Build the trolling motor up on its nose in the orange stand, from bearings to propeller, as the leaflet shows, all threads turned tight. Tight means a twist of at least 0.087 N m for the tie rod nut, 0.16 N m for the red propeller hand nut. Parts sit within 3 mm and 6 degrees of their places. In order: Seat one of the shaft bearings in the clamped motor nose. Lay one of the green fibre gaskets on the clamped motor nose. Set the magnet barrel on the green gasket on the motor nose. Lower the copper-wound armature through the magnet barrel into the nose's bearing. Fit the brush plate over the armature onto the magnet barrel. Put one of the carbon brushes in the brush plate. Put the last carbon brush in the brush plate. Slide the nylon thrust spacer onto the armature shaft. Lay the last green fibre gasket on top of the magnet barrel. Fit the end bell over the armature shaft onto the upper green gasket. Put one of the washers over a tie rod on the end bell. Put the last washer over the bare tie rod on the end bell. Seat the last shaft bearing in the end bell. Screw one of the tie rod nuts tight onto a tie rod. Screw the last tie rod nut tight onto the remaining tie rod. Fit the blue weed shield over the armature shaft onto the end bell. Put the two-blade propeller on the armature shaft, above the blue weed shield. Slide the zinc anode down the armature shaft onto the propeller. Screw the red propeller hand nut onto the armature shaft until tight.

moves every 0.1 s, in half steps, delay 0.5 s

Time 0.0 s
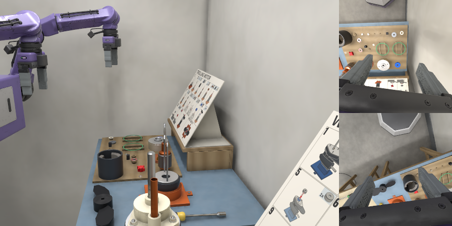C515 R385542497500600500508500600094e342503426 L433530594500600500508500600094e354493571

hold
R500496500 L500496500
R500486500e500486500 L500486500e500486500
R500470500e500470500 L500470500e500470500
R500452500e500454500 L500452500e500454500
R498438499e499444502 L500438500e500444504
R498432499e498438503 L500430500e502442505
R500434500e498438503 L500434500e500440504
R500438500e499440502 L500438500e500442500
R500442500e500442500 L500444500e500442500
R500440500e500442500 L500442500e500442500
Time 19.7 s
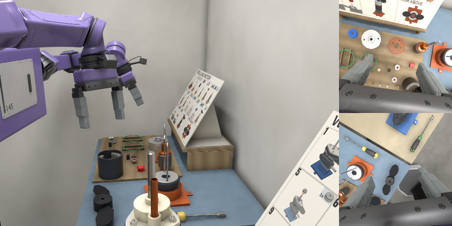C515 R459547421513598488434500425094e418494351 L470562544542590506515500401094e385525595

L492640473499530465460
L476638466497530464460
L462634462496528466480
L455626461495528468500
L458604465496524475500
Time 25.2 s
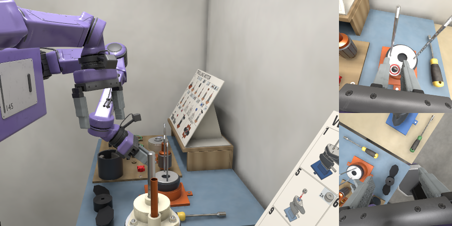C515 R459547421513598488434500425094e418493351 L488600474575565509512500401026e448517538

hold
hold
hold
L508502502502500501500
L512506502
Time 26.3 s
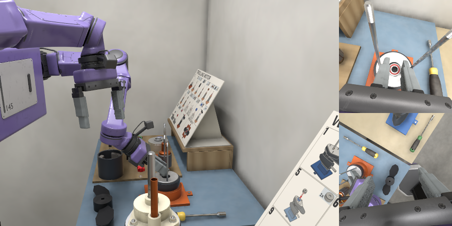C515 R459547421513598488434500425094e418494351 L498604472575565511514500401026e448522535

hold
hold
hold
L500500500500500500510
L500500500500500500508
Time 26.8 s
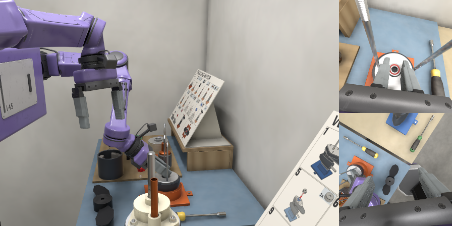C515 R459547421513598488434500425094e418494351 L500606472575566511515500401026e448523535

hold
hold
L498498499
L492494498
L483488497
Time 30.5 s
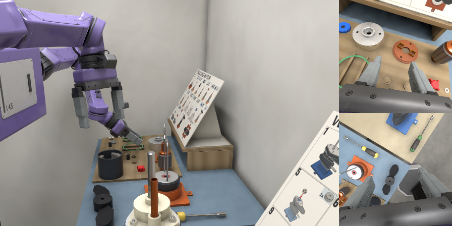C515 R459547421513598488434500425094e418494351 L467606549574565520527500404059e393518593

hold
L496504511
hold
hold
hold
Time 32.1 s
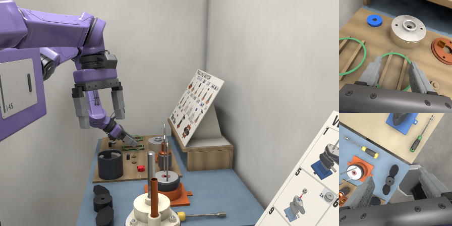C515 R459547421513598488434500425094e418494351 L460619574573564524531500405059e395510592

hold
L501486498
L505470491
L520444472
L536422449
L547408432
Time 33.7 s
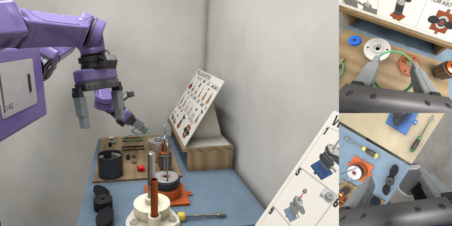C515 R459547421513598488434500425094e418494351 L474593554573564525532500405066e402495585

L518440379500544500500
L511446378500550500500
L511452378500552500500
L515462375498552499500e517482473
L522472375498552499500
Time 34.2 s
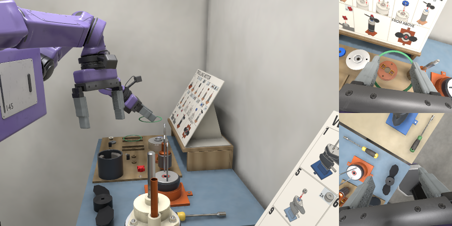C515 R459547421513598488434500425094e418494351 L484575535574564519524501403066e406484577

L530490374498552499500
L537504374500552500500
L541516374500552500500
L544520373497552501500
L542522377497550501500
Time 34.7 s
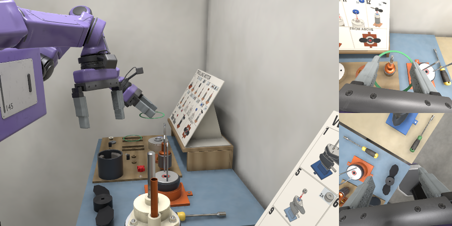C515 R459547421513598488434500425094e418494351 L487565509576564492489501401066e410478570

L541520383498548499500
L533516404498540499500
L524514429498530499500
L514522459498518499500
L507534483
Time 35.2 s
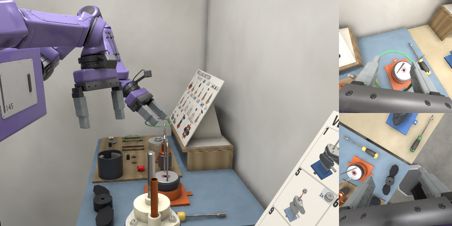C515 R459547421513598488434500425094e418494351 L494566487570565469459501409066e420480562

L502554497
L502572501e532560509
L501586503e535572508
L501592503e534576505
L499594502500500500500e531582506
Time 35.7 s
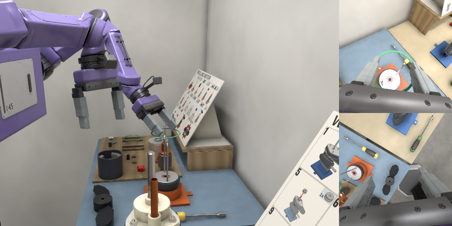C515 R459547421513598488434500425094e418494351 L499570471561564454440500420066e430484554

L497594501e527588509
L499594502e524588507
L499590502e521580500
L499578502e515568497
L498558499e510552499
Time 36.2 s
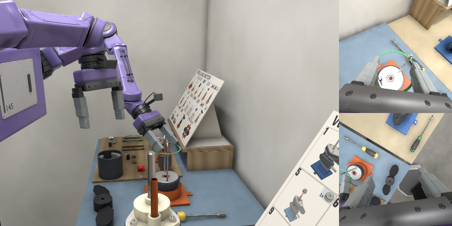C515 R459547421513598488434500425094e418494351 L500584470561564453439500421066e436495555

L498538499
hold
hold
L500502500
hold
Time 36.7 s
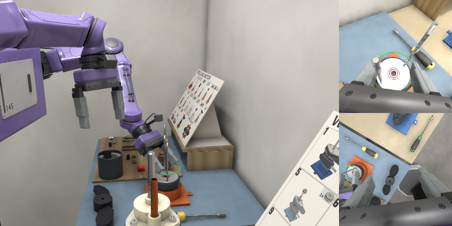C515 R459547421513598488434500425094e418494351 L500602471561564453439500421066e441511555

hold
L498504499
L498506499
L498508499
L500508500
hold
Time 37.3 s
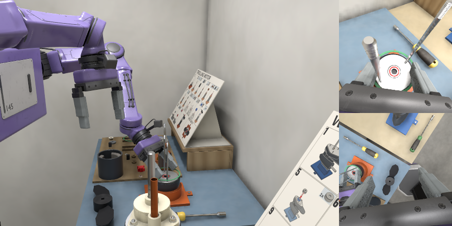C515 R459547421513598488434500425094e418494351 L500605471561564453439500421066e441516555

hold
hold
L500500500502500501497
hold
hold
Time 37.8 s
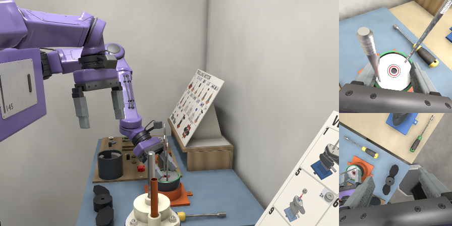C515 R459547421513598488434500425094e418494351 L499607470561564453439500421066e442517555

hold
hold
L500490500
L496480503
L484470512
L468468524
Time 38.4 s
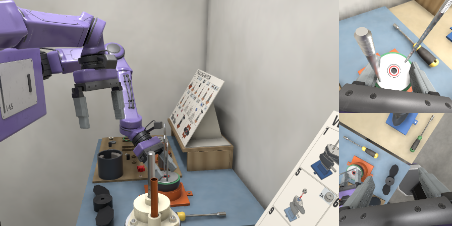C515 R459547421513598488434500425094e418494351 L499607470561565454439500421063e442516555

L453470535
L444478542
L449484538
L460490530
L476494518
hold
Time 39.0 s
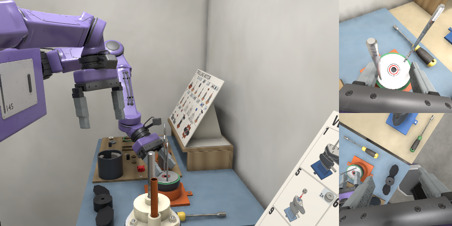C515 R459547421513598488434500425094e418494351 L498603472561565454439501421063e440513557

L496500503
hold
hold
hold
hold
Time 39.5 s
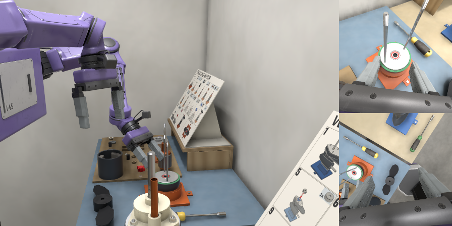C515 R459547421513598488434500425094e418494351 L488600479561564454439501421063e434511566

Le492522514
Le484544528
Le476564539
Le473570540
Re501500498 Le468572540
Le469568535
Le475556525
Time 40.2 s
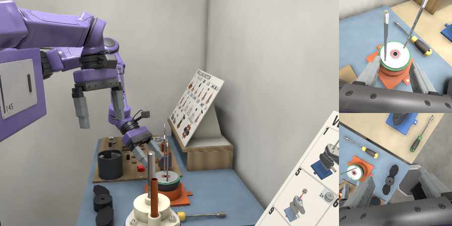C515 R459548421513598488434500425094e418494351 L488600479561565454439501421063e433513567

hold
hold
hold
hold
hold
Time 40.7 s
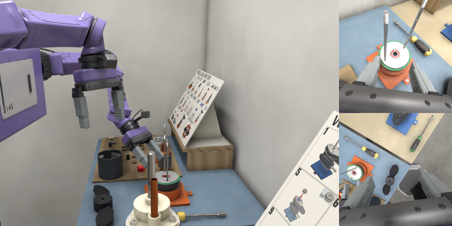C515 R459547421513598488434500425094e418494351 L488600479560565454439501421063e428526574

L490496506502502505500
L479494513506506510500
L458488525513510519500
L442484534522514526500
L428478542528516532500
L420480549531518534500
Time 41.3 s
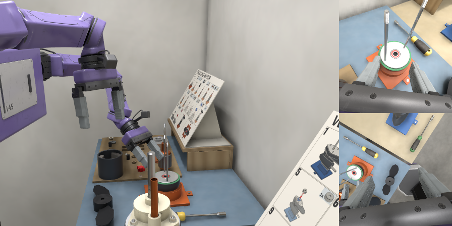C515 R459547421513598488434500425094e418494351 L488600479561565454439501421063e427528575

L415488553533520535500
L412498554535520536460e480444507
L410508555537520537460
L410514555538520535460
L410516557539520533500
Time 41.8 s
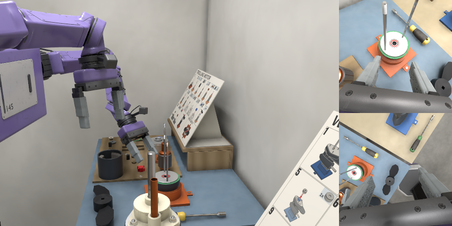C515 R459547421513598488434500425094e418494351 L480598484549575457434500425063e425519577

L410516557540520532500
L412516558540520532500
L416514556539518529500
L430510548533516523500
L448508535525512516500
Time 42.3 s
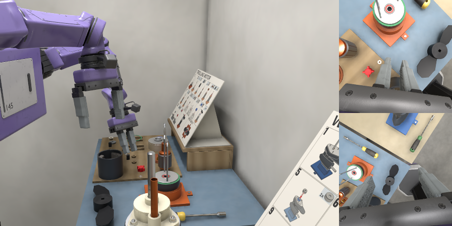C515 R459547421513598488434500425094e418494351 L464597494526592471425500434014e421508579

L468504524516506512500
hold
hold
hold
hold
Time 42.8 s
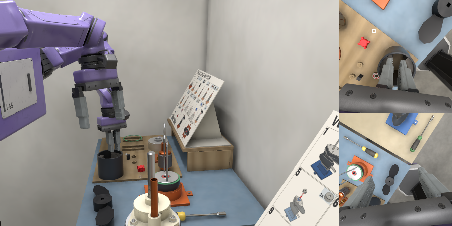C515 R459547421513598488434500425094e418494351 L446600505504600495417500445015e421501576

L500514500
L500528500
L500544500
L499552502
L497552501
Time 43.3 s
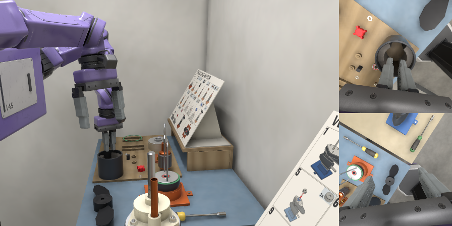C515 R459547421513598488434500425094e418494351 L444600508500600500416500446015e422500575

L497546501
L498530499
L500516500500500500523
hold
hold
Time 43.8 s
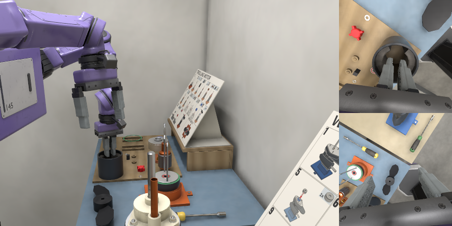C515 R459547421513598488434500425094e418494351 L444608508500600500416500446015e426503573

hold
hold
hold
hold
hold
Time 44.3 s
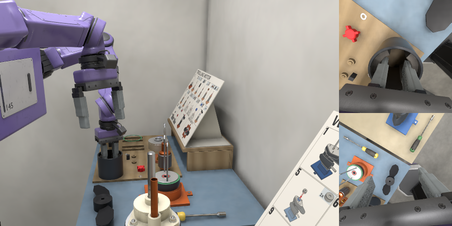C515 R459547421513598488434500425094e418494351 L444612508500600500416500446031e428505572

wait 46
L498486499
L501468498
L515436490500504500500
L533404477498508499500
L547386465498514499500
L560378455501516498500
L566376452501518498500
L571376451501520498500
L572378449499520497500
L576382446499520497500
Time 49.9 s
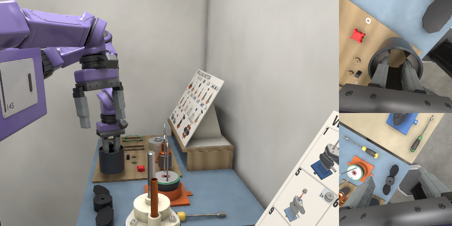C515 R460547421513598488434500425094e418494351 L446604507499600500414499448031e426502572

L581390442499520497500
L587398439499520497500
L594404436498520499500
L595408434498518499500
L595410434498518499500
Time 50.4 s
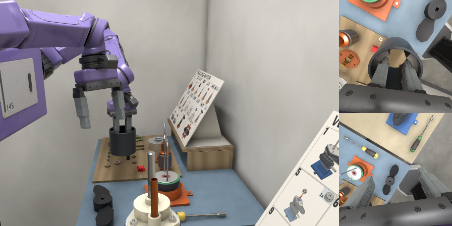C515 R460547421513598488434500425094e418494351 L459582498499600501409499460031e426492567

L595416434499518497500
L595436434499520497500
L594462436500520496500
L575490448499516497500
L553506463499512497500
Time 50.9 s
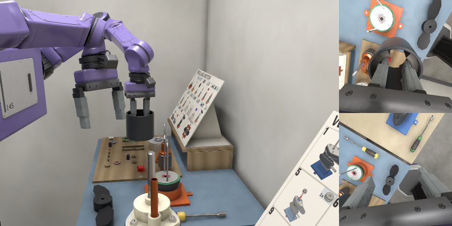C515 R460548421513598488434500425094e418494351 L479562485498600500404499473032e433485551

L530508480
L514502492
hold
L498492499501500498500
hold
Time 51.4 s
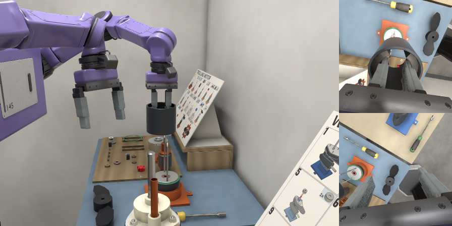C515 R460548421513598488434500425094e418494351 L496556473499600500401499485032e440488534

hold
hold
hold
hold
hold
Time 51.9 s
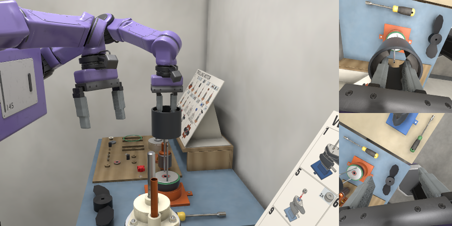C515 R460548421513598488434500425094e418494351 L498558472500600500401500487031e441489532

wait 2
L495500502500498500500
L495514502
L493538501
L496558500
L496572500
L497580501
L497582501
L496582500
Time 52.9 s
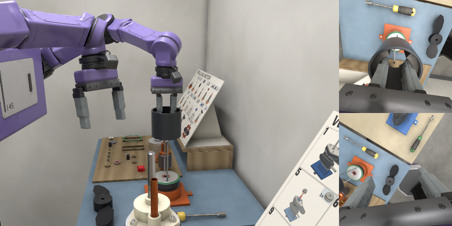C515 R460548421513598488434500425094e418494351 L498559472500600500401500486031e441490532

L496582500
L496580500
L496566500
L496548500
L497528501
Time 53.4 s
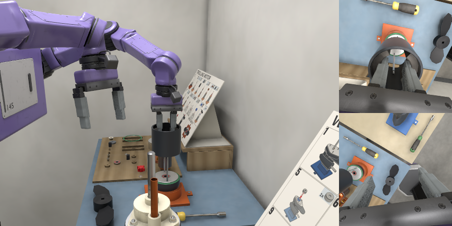C515 R460548421513598488434500425094e418494351 L498576472500600500401500486031e445498532

L497516501
L497508501
L497504501
L497502501
L498500499
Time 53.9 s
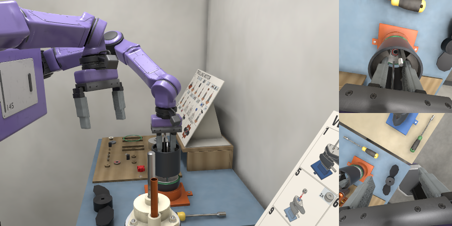C515 R460548421513598488434500425094e418494351 L497592472500600500401500486031e447506531

hold
hold
hold
hold
L496492500500500500490
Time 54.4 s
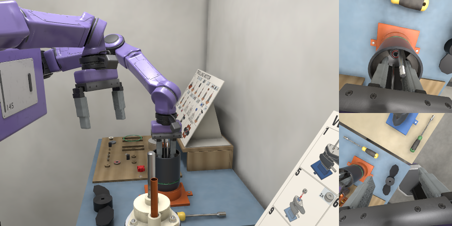C515 R460548421513598488434500425094e418494351 L497595472500600501401500486031e447507531

L496492500500500500490
L496492500500500500487
hold
hold
L501490503
L499474502
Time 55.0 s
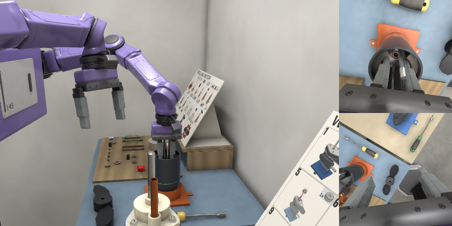C515 R460547421513598488434500425094e418494351 L497595472500600500401500486021e447507531

L499446502
L500420500
L499400502
L500388504
L498398531e472442525
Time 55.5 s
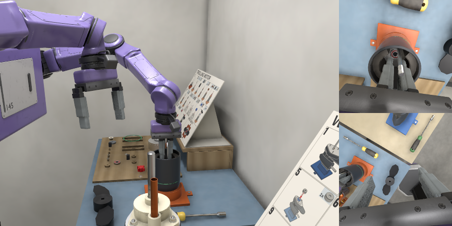C515 R460548421513598488434500425094e418494351 L497594472500600500401500486014e447507531

L497414567
L495438603
L493452622500500500516
L494470632
L495482635
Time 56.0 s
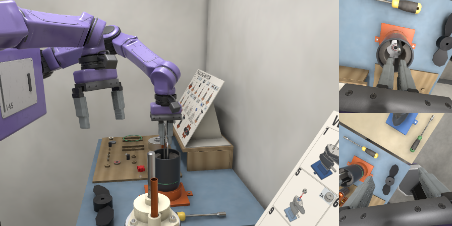C515 R459547421513598488434500425094e418494351 L497578472500600500401500486014e445500533

L494504632
L496520626
L496530605
L496528580
L496518548
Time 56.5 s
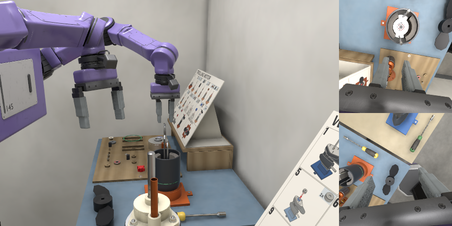C515 R459547421513598488434500425094e418494351 L496567493501600500401501486030e438491547

hold
hold
hold
hold
L502500501
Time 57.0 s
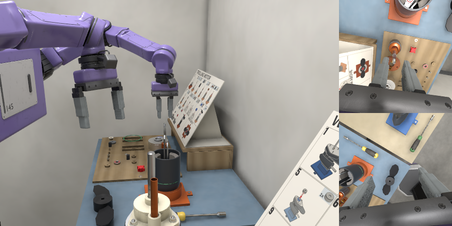C515 R459547421513598488434500425094e418494351 L496570515500600500401500486030e430493562

hold
L500500500
L500510500
L500524500
L500540500
L500552500
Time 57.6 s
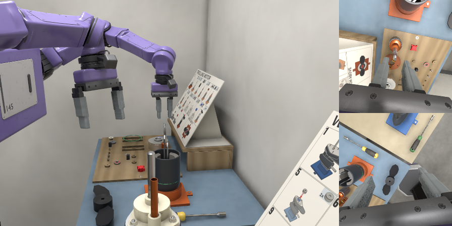C515 R459547421513598488434500425094e418494351 L496571516500600500401500486030e430493563

L501560498
L503562499
L503558499
L502550501
L500536500
hold
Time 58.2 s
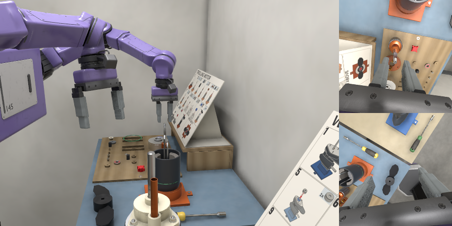C515 R459547421513598488434500425094e418494351 L496575516500600500401500486030e431495563

hold
hold
L500500500499500502500
L500500500499500502470
hold
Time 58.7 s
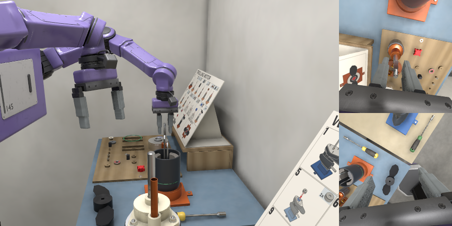C515 R459547421513598488434500425094e418494351 L496587516500600500401500486030e434500562

hold
hold
hold
hold
L500486500
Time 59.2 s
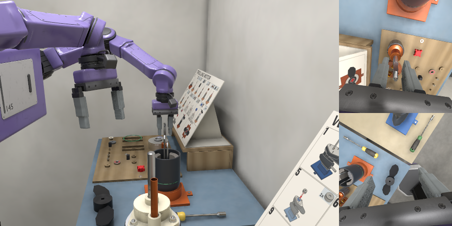C515 R459547421513598488434500425094e418494351 L496587516500600500401500486025e434501562

L500468500
L500434491
L500398479
L499376461
L499362444
L502360435
L503362433
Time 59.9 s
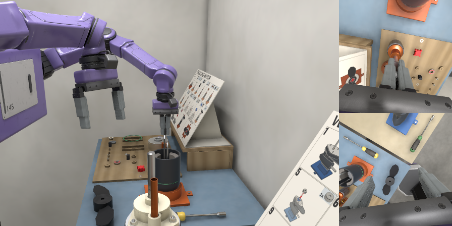C515 R460548421513598488434499425094e418494351 L496585516499600500401499486008e433500562

L503366433
L500368431
L500368431
L501372429
L500378422
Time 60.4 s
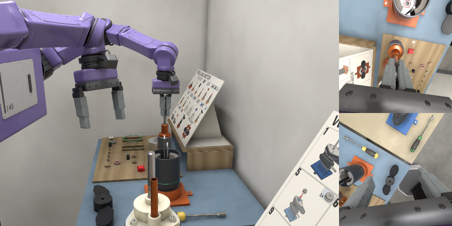C515 R460547421513598488434500425094e418494351 L496564508498600500401498486008e432492558

L501396413
L501434400
L501474393
L502502407
L500510431
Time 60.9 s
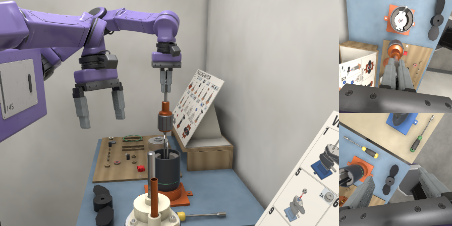C515 R460547421513598488434500425094e418494351 L497540495498600500401498486008e432482548

L499508461
L497502480
hold
hold
hold
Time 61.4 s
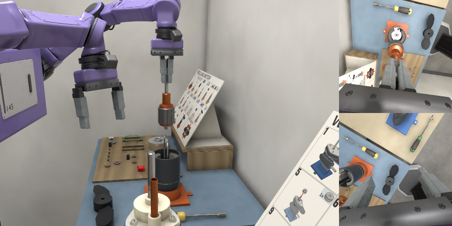C515 R460548421513598488434500425094e418494351 L498531476499600500401499486008e434480533

hold
hold
hold
L495490502
L493490501
hold
